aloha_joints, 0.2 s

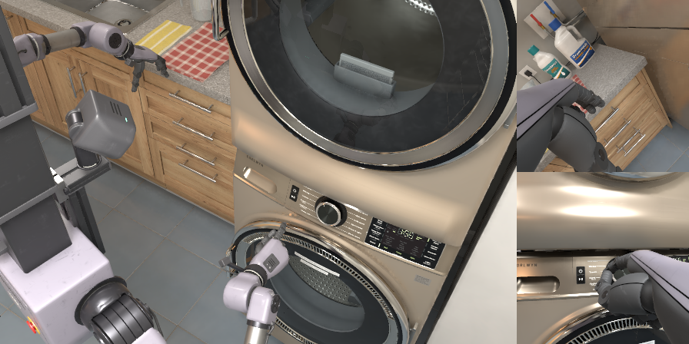R joints 3 44 129 -146 43 -125, 506 -191 927, 55 57 -61, 83 -27 50, 0, tips 33 78 94, 26 110 121, 5 40 64, -11 38 59, -27 36 54. L joints -25 140 78 -29 38 168, 593 425 1092, 0 0 -100, -100 0 0, 96, tips 15 12 123, 26 -105 124, 5 -106 125, -16 -106 122, -40 -102 103. Torso joints 448. Base. Camera -160 -807 2175, 49 48 -73, 71 -70 1
[-0.432, 2.452, 1.366, -0.511, 0.662, 2.930, 1.00, 0.015, 0.012, 0.123, 0.026, -0.105, 0.124, 0.005, -0.106, 0.125, -0.016, -0.106, 0.122, -0.040, -0.102, 0.103, 0.058, 0.760, 2.255, -2.550, 0.748, -2.176, 0.00, 0.033, 0.078, 0.094, 0.026, 0.110, 0.121, 0.005, 0.040, 0.064, -0.011, 0.038, 0.059, -0.027, 0.036, 0.054, 0.448, 0.000, 0.000, 0.000]

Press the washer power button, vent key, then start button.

done
